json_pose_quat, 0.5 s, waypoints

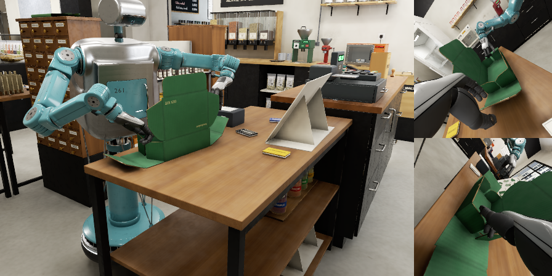R 524 -164 48, 20 2 -98, 15 99 5, 0, tips 65 95 79, 23 69 100, 5 72 105. L 473 259 129, 9 -11 -99, -44 89 -14, 42, tips 15 -18 125, 21 -75 125, 4 -77 125. Base. Camera 1520 -668 425, -73 61 -30, 64 77 0
{"right": {"position": [0.524, -0.164, 0.048], "rotation": [0.098, 0.078, 0.992, 0.016], "gripper": 0.000, "thumb": [0.065, 0.095, 0.079], "index": [0.023, 0.069, 0.100], "middle": [0.005, 0.072, 0.105]}, "left": {"position": [0.473, 0.259, 0.129], "rotation": [0.031, -0.229, 0.971, -0.066], "gripper": 0.042, "thumb": [0.015, -0.018, 0.125], "index": [0.021, -0.075, 0.125], "middle": [0.004, -0.077, 0.125]}, "base": [0.000, 0.000, 0.000]}

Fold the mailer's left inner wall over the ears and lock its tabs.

{"right": {"position": [0.523, -0.165, 0.030], "rotation": [0.087, 0.075, 0.993, -0.008], "thumb": [0.064, 0.095, 0.079], "index": [0.024, 0.070, 0.101], "middle": [0.003, 0.079, 0.111]}, "left": {"position": [0.467, 0.295, 0.074], "rotation": [0.033, -0.282, 0.951, -0.119], "thumb": [0.015, -0.019, 0.125], "index": [0.021, -0.076, 0.125], "middle": [0.004, -0.075, 0.125]}}
